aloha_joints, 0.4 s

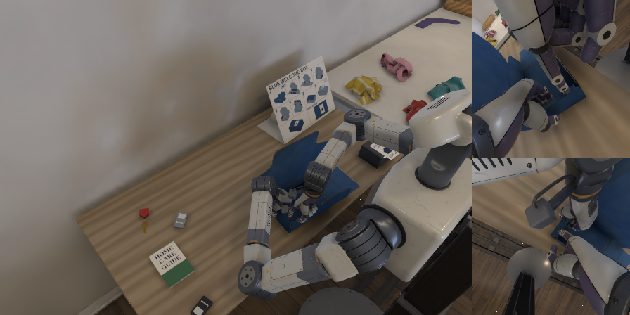R joints 71 11 -92 116 71 -90 112, 288 73 131, -62 12 -78, 77 -8 -63, 0, tips 33 78 95, 27 142 98, 6 40 64, -10 37 59, -22 37 55. L joints 32 29 -49 102 65 -81 -49, 433 65 41, 2 12 -99, 15 98 12, 17, tips 14 -27 125, 21 -58 124, 5 -59 123, -12 -59 119, -27 -62 108. Torso joints 730. Base. Camera -38 720 1169, 52 -47 -72, -66 -75 1
[0.557, 0.499, -0.851, 1.779, 1.140, -1.415, -0.850, 0.17, 0.014, -0.027, 0.125, 0.021, -0.058, 0.124, 0.005, -0.059, 0.123, -0.012, -0.059, 0.119, -0.027, -0.062, 0.108, 1.233, 0.195, -1.612, 2.023, 1.241, -1.565, 1.963, 0.00, 0.033, 0.078, 0.095, 0.027, 0.142, 0.098, 0.006, 0.040, 0.064, -0.010, 0.037, 0.059, -0.022, 0.037, 0.055, 0.730, 0.000, 0.000, 0.000]

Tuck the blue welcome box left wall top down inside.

[0.561, 0.497, -0.853, 1.775, 1.142, -1.421, -0.847, 0.20, 0.015, -0.031, 0.124, 0.021, -0.062, 0.125, 0.004, -0.062, 0.125, -0.012, -0.062, 0.121, -0.027, -0.064, 0.109, 1.223, 0.197, -1.611, 2.007, 1.262, -1.557, 1.941, 0.01, 0.033, 0.078, 0.095, 0.029, 0.142, 0.097, 0.006, 0.040, 0.064, -0.010, 0.038, 0.059, -0.022, 0.037, 0.056, 0.730, 0.000, 0.000, 0.000]
